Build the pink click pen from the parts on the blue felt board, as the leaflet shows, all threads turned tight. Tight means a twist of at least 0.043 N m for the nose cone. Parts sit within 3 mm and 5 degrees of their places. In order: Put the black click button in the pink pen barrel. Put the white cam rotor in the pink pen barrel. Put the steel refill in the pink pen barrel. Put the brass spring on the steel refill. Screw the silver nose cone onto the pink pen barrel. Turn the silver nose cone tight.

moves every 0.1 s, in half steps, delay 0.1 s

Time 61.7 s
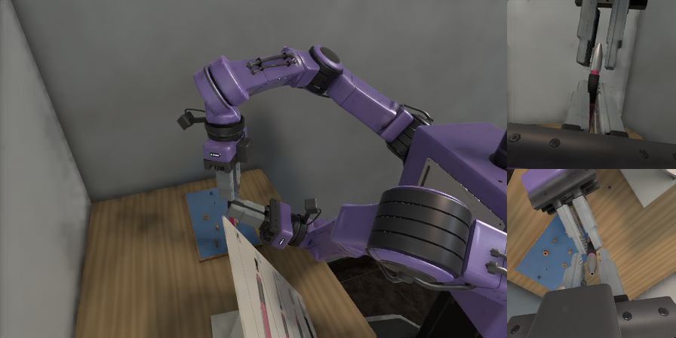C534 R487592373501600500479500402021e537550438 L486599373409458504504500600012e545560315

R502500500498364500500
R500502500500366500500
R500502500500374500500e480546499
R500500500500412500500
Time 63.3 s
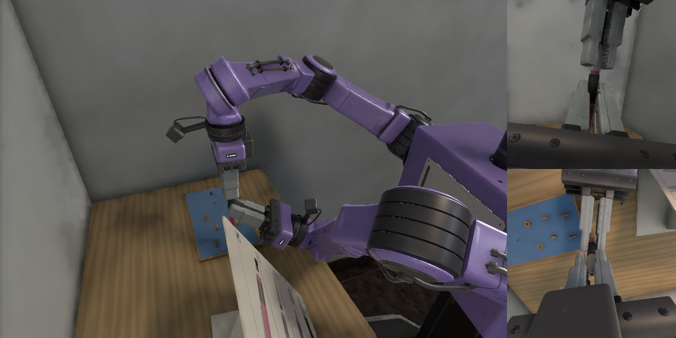C534 R487592373501600500504500400012e537551438 L486599373409458504504500600012e545560315

R500500500500636500500
R500500500502636500500e524458484
R500500500502634500500
R500500500502636500500
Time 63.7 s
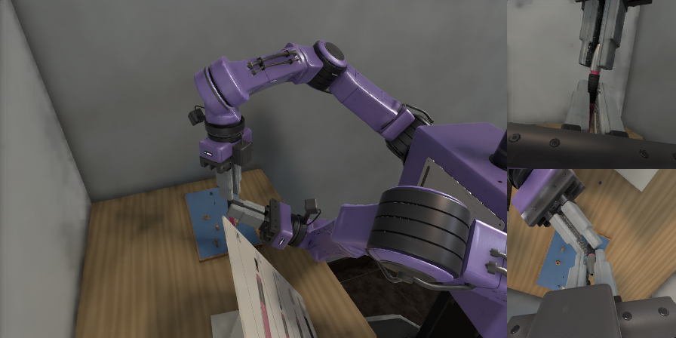C534 R487592373501600499435500424012e540545437 L486599373409458504504500600012e545560315

R500500500502636500500e529460477
R500500500502636500500
R500500500502634500500
R500500500502634500500e532466469
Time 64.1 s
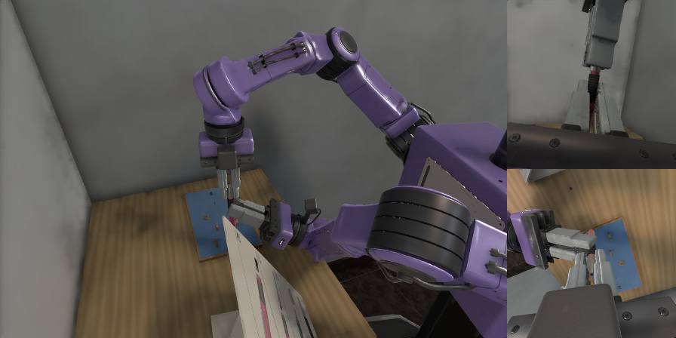C534 R487592373501600500400501499012e545538433 L486599373409458504504500600012e545560315

R502500500502634502500
R502500500502636502500
R502500500502636500500e531472461
R500500500500636500500
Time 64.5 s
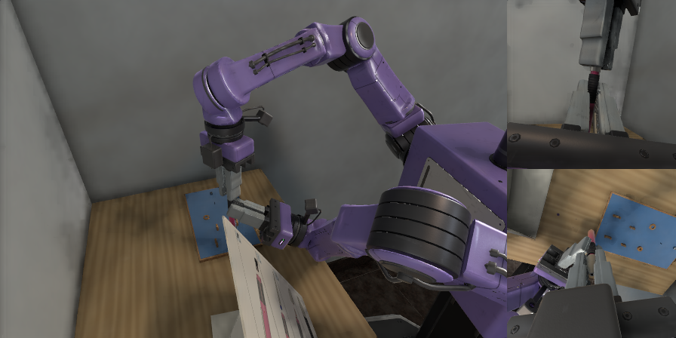C534 R487592373500600500442500581012e552530424 L486599373409458504504500600012e545560315

R500500500500634500500
R500500500502634500500
R502500500502636500500
R502500500502636500500e527490453
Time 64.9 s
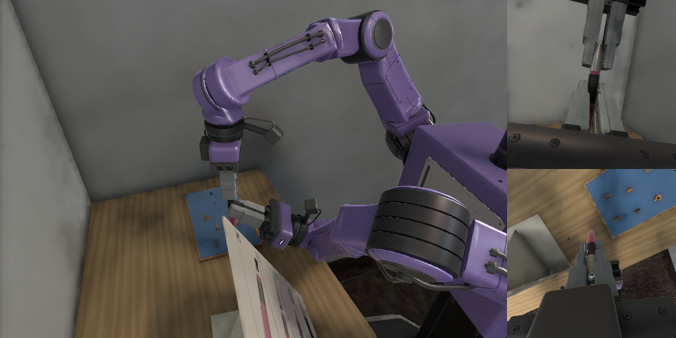C534 R487592373501600499512500599012e556527418 L486599373409458504504500600012e545560315

R502500500502636500500
R500500500502634500500
R500500500500634500500
R502500500500636500500
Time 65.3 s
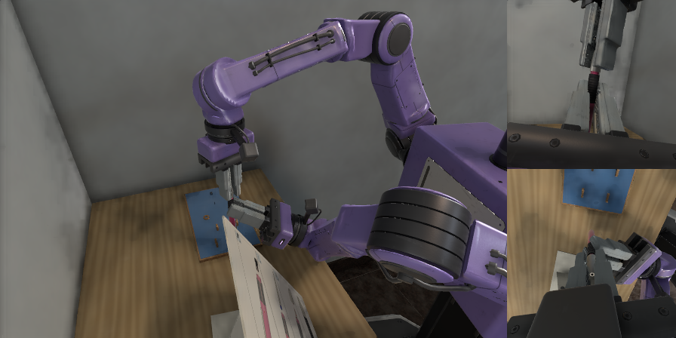C534 R487592373501600500588499547012e562526407 L486599373409458504504500600012e545560315

R502500500502636500500
R502500500502636500500
R500500500502626500500
R500500500502588500500
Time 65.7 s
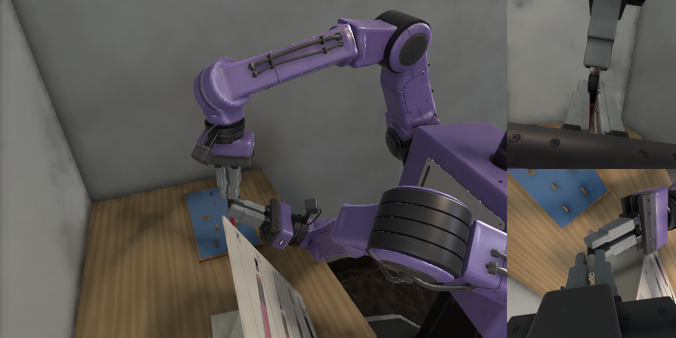C534 R487592373501600499597499474012e565526400 L486599373409458504504500600012e545560315

hold
R500500500500512500500
hold
hold
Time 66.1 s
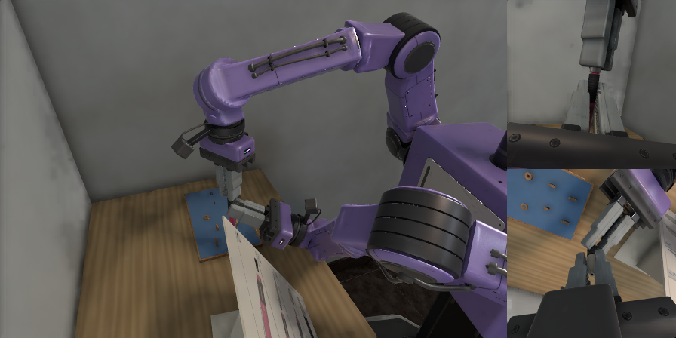C534 R487592373501600500579499439012e566527397 L486599373409458504504500600012e545560315

R500500500500500500510
R500500500500500500509
hold
hold
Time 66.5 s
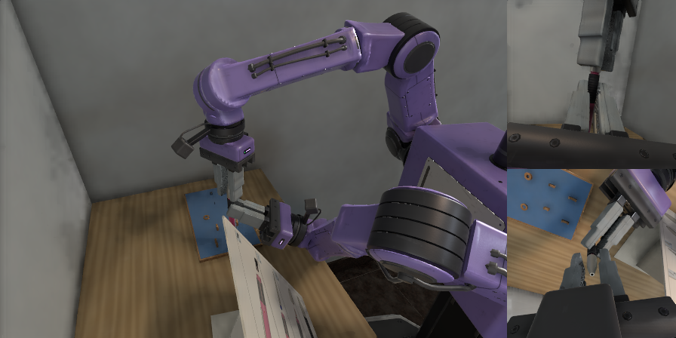C534 R487592373501600500579499439021e566527397 L486599373409458504504500600012e545560315

R500500500500492500500
R502500500500452500500
R502500500500408500500
R502500500500376500500
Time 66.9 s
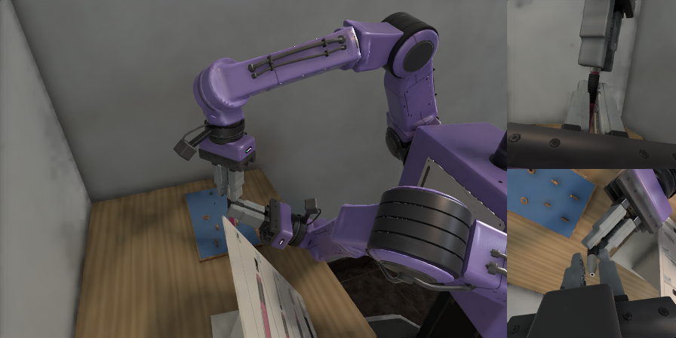C534 R487592372501600500588499453021e566527397 L486599373409458504504500600012e545560315

R500500500500366500500e479494550
R500498500498364500500
R500498500498364500500
R500500500498366500500
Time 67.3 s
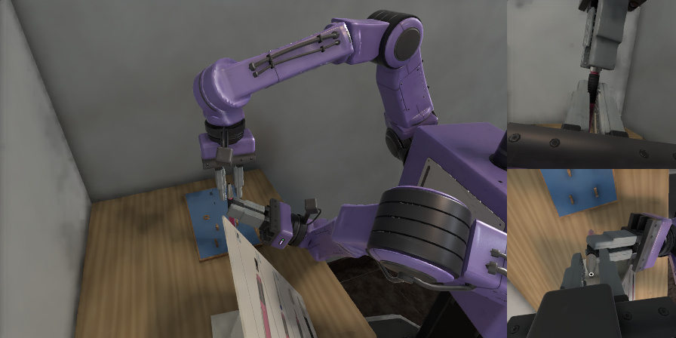C534 R487592373501600500590500544021e562526408 L486599373409458504504500600012e545560315

R500500500500366500500
R500500500500364500500
R500500500500364500500
R500500500498364500500e469516551
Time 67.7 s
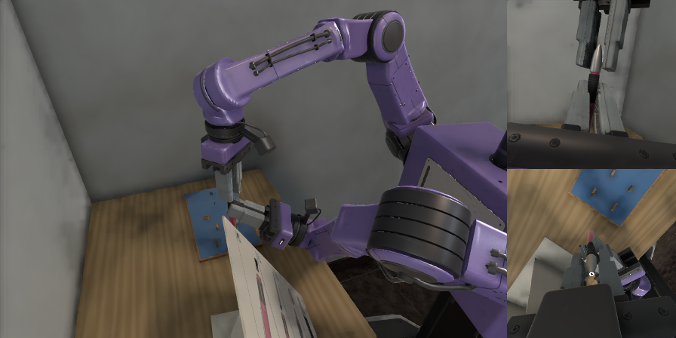C534 R487592373500600500536500593021e559526414 L486599373409458504504500600012e545560315

R500500500498366500500
R500500500500366500500
R500500500500364500500e466528544
R500500498500364500500
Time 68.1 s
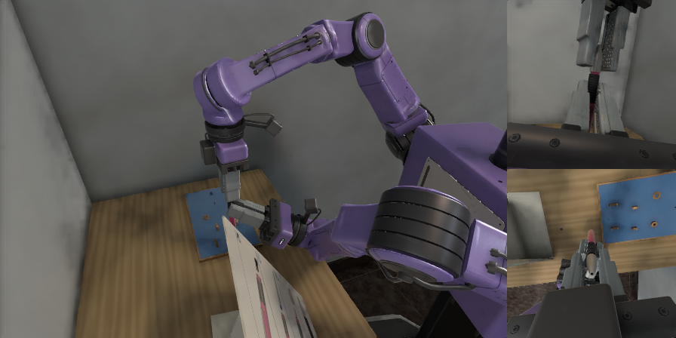C534 R487592373501600500445500583021e552531425 L486599373409458504504500600012e545560315

R500500500498364500500
R500500500500366500500e467534537
R500500500500366500500
R500500500500366500500
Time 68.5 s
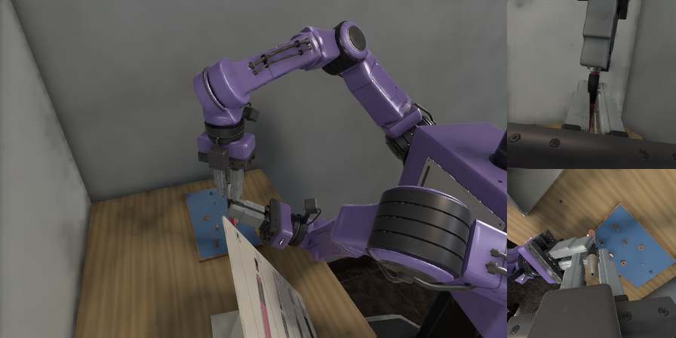C534 R487592372501600500401501513021e546537432 L486599373409458504504500600012e545560315

R500500500498364500500
R502500500498364500500e472542527
R502500500500364500500
R500500500500366500500
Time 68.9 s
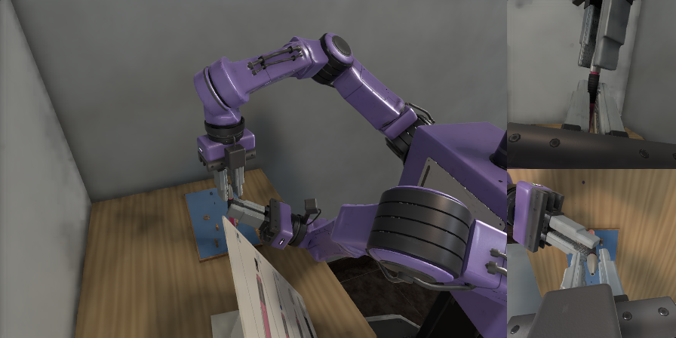C534 R487592372501600500425500434021e541544436 L486599373409458504504500600012e545560315

R500500500500366500500e474544516
R500500500498364500500
R500500500498364500500
R500500500498364500500e477546508
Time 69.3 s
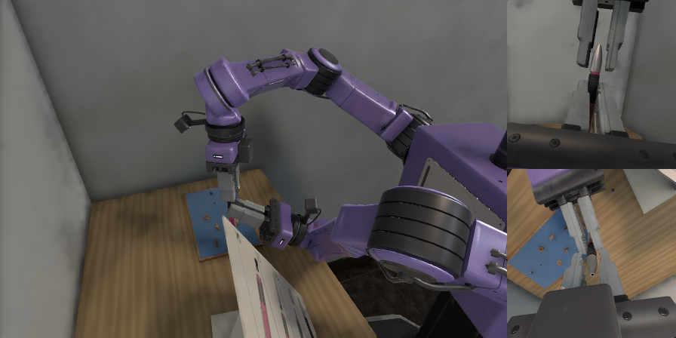C534 R487592373501600500500500400021e536552439 L486599373409458504504500600012e545560315

R500500500500366500500
R500500500500366500500
R500500500500372500500e482544501
R500500500498412500500
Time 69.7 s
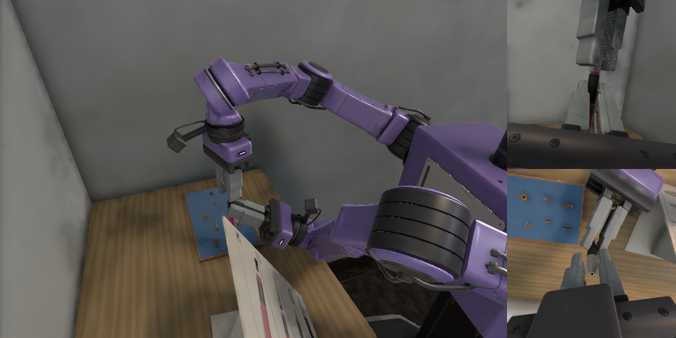C534 R487592373501600500575499434021e533559439 L486599373409458504504500600012e545560315

R500502500498458500479
R500500500500488500500
hold
hold
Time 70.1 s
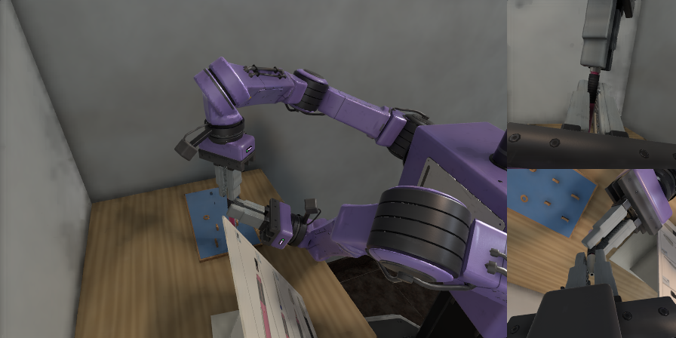C534 R487592373501600500586499449012e532562439 L486599373409458504504500600012e545560315

R502500500500510500500
R502500500500548500500
R502500500500592500500
R502500498500622500500e518460499
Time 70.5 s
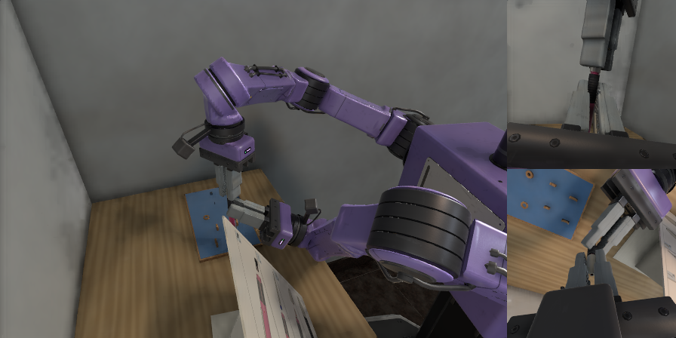C534 R487592373501600500576499435012e532561439 L486599373409458504504500600012e545560315

R500500498500634500500
R500500500500636500500
R500500500500636500500e521458493
R500500500502636500500
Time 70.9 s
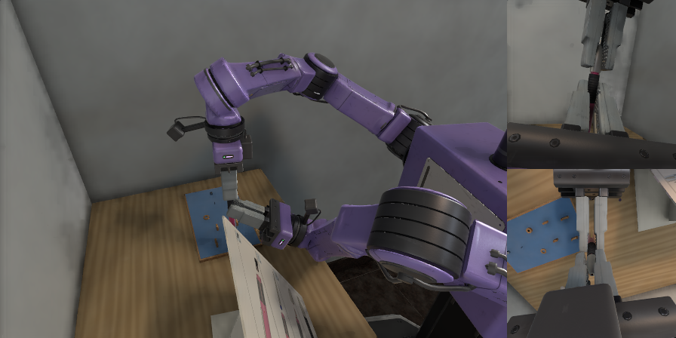C534 R487592373501600499504499400012e536553439 L486599373409458504504500600012e545560315

R500500500502634500500
R500500500502634500500e524458486
R500500500500636500500
R500500500500636500500
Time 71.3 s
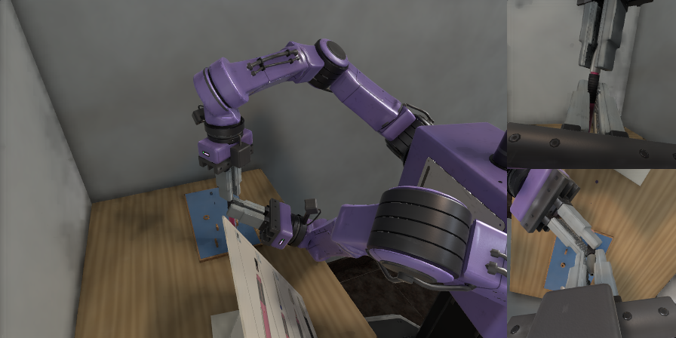C534 R487592372501600500427500431012e540545436 L486599373409458504504500600012e545560315

R500500500502636500500e529462477
R500500500502634500500
R502500500502636500500
R500500500502636500500e532464469
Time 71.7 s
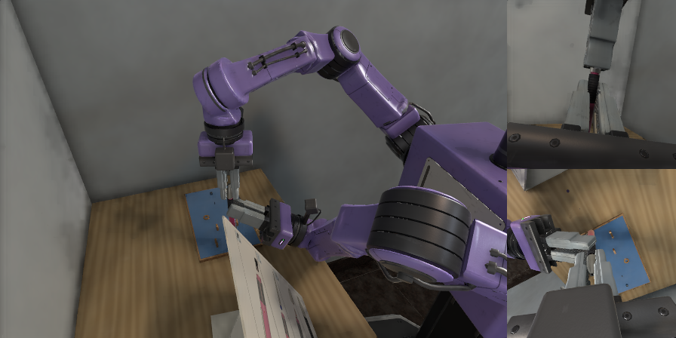C534 R487592372501600500400501509012e545538432 L486599373409458504504500600012e545560315

R502500500502636502500 L500498500500500500500
R500500500502634500500
R500500500502634500500e531474461
R500500500500634500500
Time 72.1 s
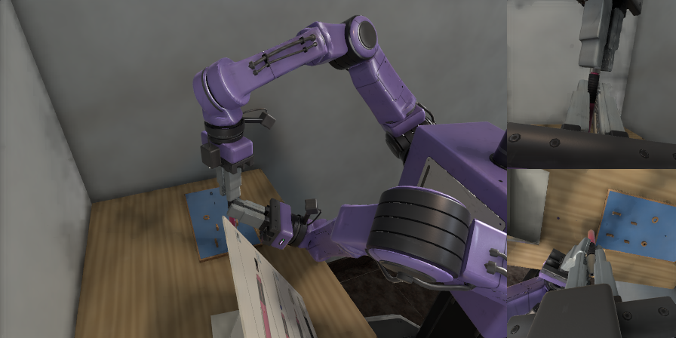C534 R487592373501600500451501587012e552530424 L486599373410458504505500600012e545560315

R502500500502636502500
R502500500502636500500 L500500500
R502500500502636500500
R500502498500634500500e525490454
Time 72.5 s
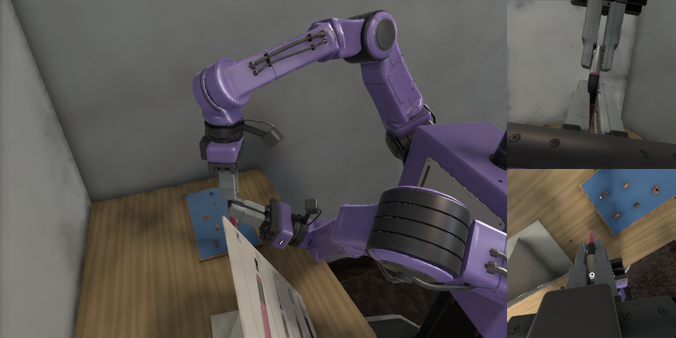C534 R487592373501600500523500597012e557527418 L486599373410457504505500600012e545560315

R500500500502634500500
R502500500502636500500
R502500500502636500500
R502500498502636502500
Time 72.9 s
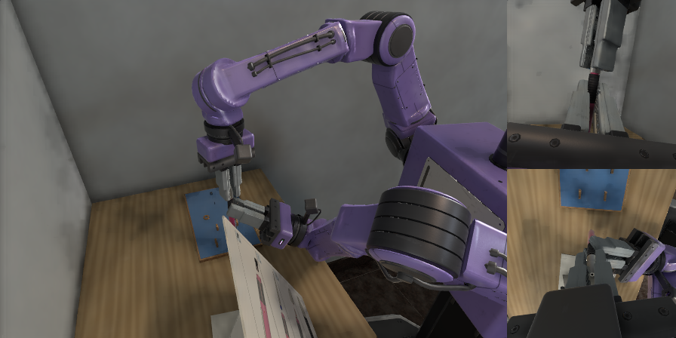C534 R487593373501600500589499547012e561526409 L486599373410458504504500600012e545560315

R502500498502634500500
R500500500502634500500
R500500500500628500500
R500500500500588502500
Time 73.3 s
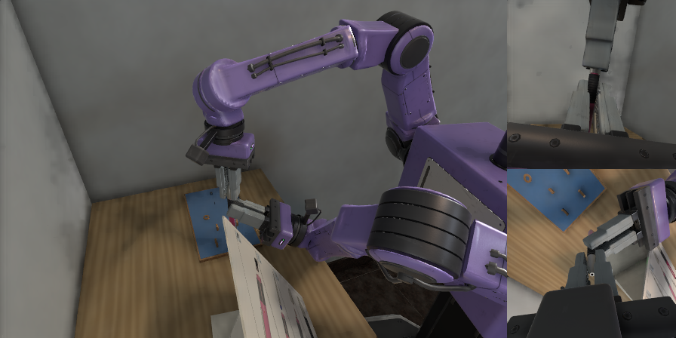C534 R487593373501600500593499464012e565526400 L486599373409458504504500600012e545560315

R502500500500544500500
hold
R500500500
hold
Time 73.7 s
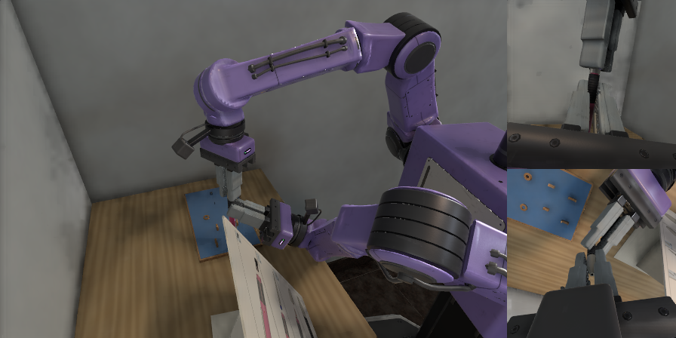C534 R487593373501600499579499439012e566527396 L486599373410458504504500600012e545560315

R500500498500500500510
R500500500500500500509
R500500500500496500500
R500500500500460500500
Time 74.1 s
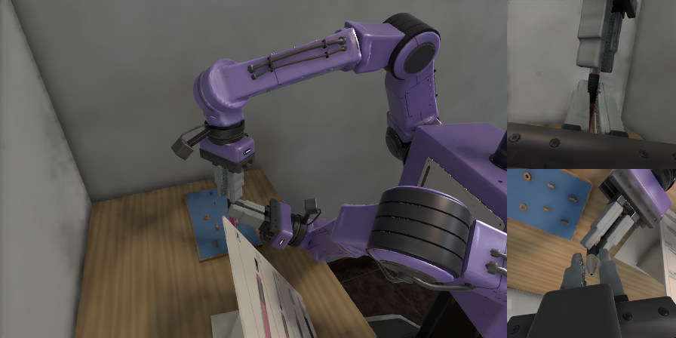C534 R487593372501600500579499439021e566527396 L486599373409458504504500600012e545560315

R500500500500416500500e491492532
R500500500500382502500
R500500500498368500500
R500500500498364500500
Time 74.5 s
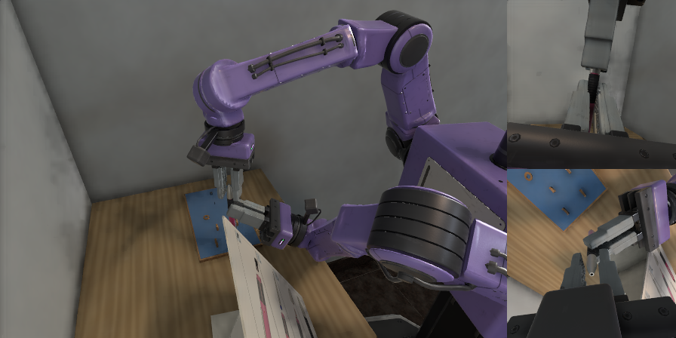C534 R487593373500600500600500498021e564526403 L486599373409458504505500600012e545560315

R500498500500364500500
R500498500500364500500
R502498500500364500500
R500500500498364500500e472510555
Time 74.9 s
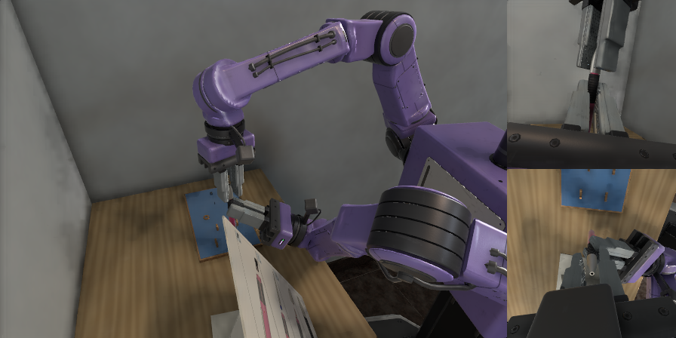C534 R487592372501600500567500574021e560526411 L486599373409458504505500600012e545560315

R500502500498364500500
R500500502498366500500
R500500500500366500500
R500498500500366500500e469522547
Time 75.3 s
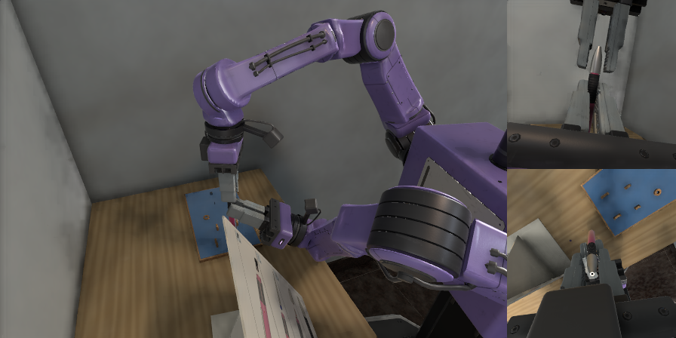C534 R487593373500600499499501600021e556528418 L486599373409458504505500600012e545560315

R500500500500364500500
R500500500500364500500
R500500500500364500500
R502500500500366500500e468534539
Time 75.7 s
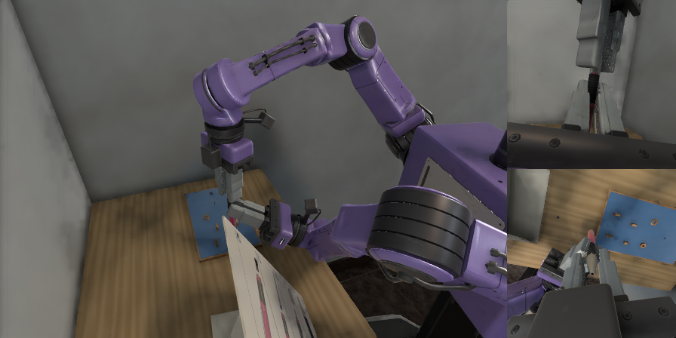C534 R487593373501600500417500556021e550533428 L486599373409458504505500600012e545560315

R500500500498366500500
R500500500498366500500
R500500500498364500500
R500500500500364500500e471542525
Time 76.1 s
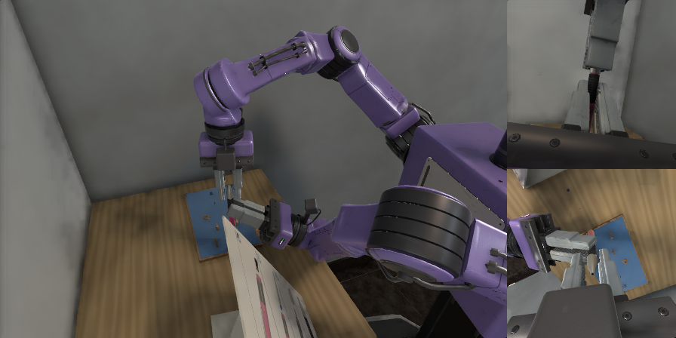C534 R487593373501600500403500475021e544539434 L486599373409458504505500600012e545560315

R500500500500364500500
R500500500500366500500
R500500500498366500500e472544516
R502500500498364500500
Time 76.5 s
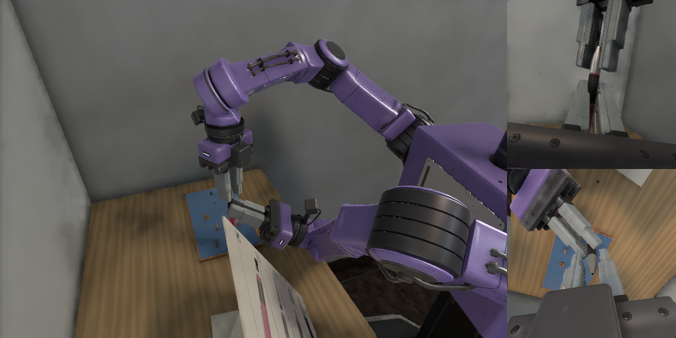C534 R487593373501600500455500411021e539547437 L486599373409458504505500600012e545560315

R500500500498364500500
R500500500500364502500e477546508
R500500498500366502500
R500500500500366500500
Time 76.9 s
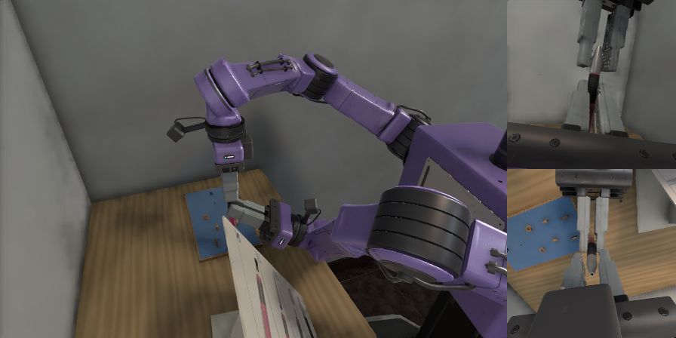C534 R487593373500600500538500407021e535555439 L486599373409458504505500600012e545560315

R500500500500368500500
R500502500500402500500e484536500
R500502500500448500479
hold
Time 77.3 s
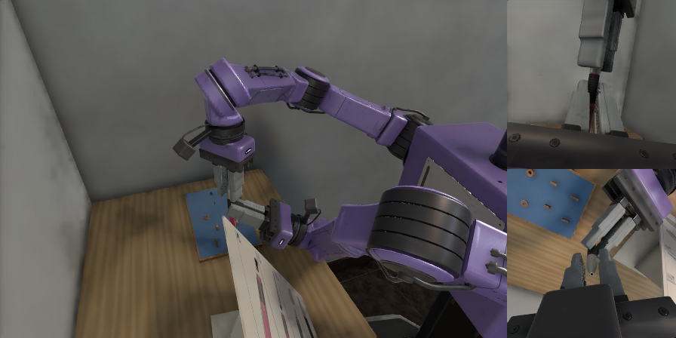C534 R487593373500600500584500446021e532561439 L486599373409458504504500600012e545560315

hold
hold
hold
hold
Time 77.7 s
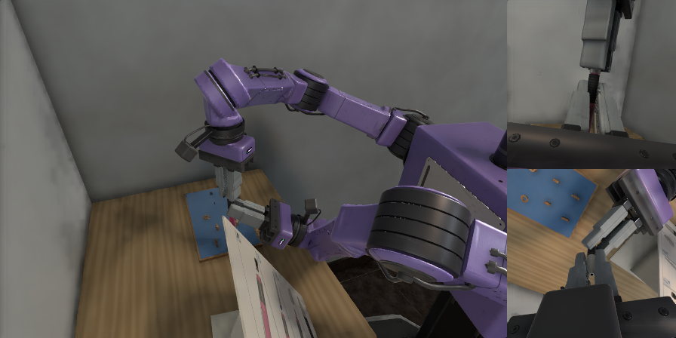C534 R487593373500600500586500449012e532562439 L486599373409458504504500600012e545560315

R502498500500504500500
R502498500500538500500
R502500498500584500500
R502500498500618500500e516462500
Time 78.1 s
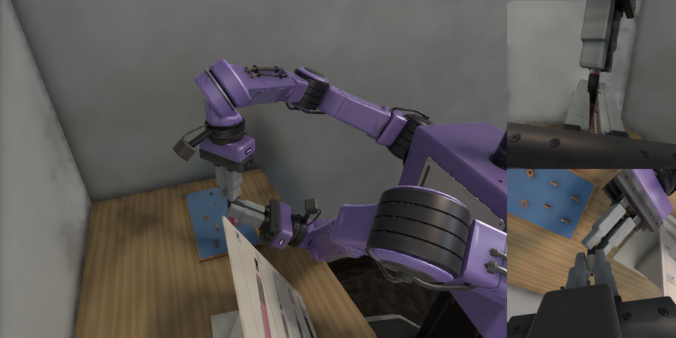C534 R487593373500600500573500431012e533559439 L486599373410458504505500600012e545560315

R500500498500630500500
R500500500500632500500
R500500500500634500500e523458494
R502498500500634500500
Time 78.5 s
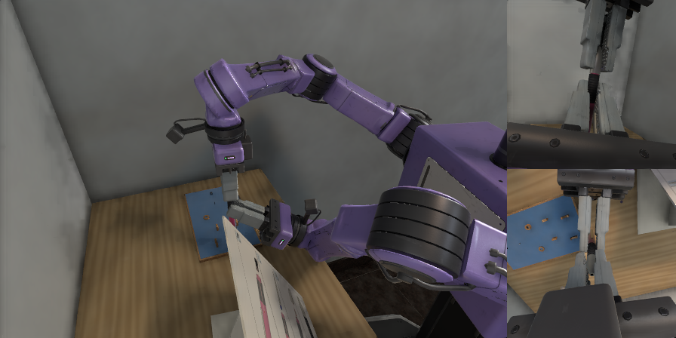C534 R487593373501600500499500400012e537551439 L486599373409458504504500600012e545560315

R502498500500634500500
R500498500500634500500e524458486
R500500500502634500500
R500500500502634500500
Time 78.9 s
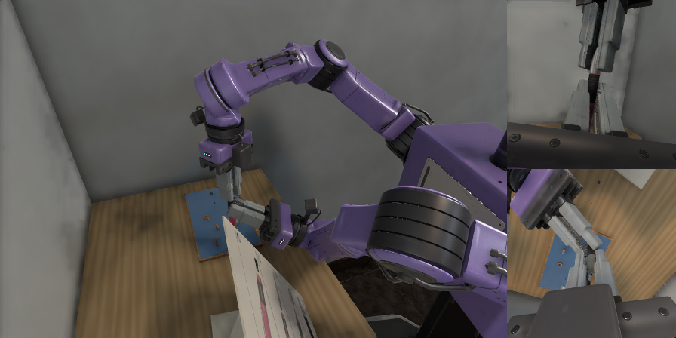C534 R487593373501600500424500435012e541544436 L486599373410458504505500600012e545560315

R500500500502634500500e527462478
R502500500500632500500
R500500500500632500500
R500500500502634500500
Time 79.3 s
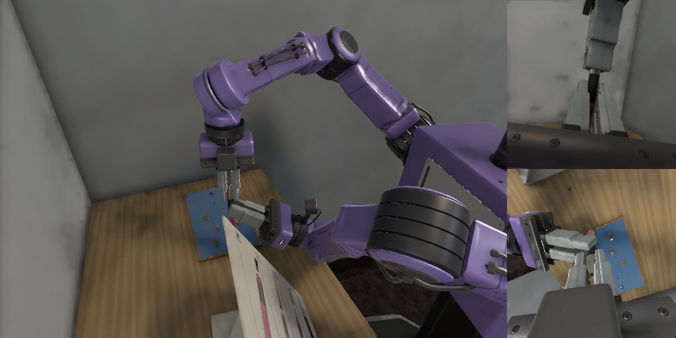C534 R487593373501600499401501512012e546537432 L486599373410457504505500600012e545560315

R500500500502634500500e529466465
R502498500502634500500
R502500500502634500500
R500500500502634500500e530476459
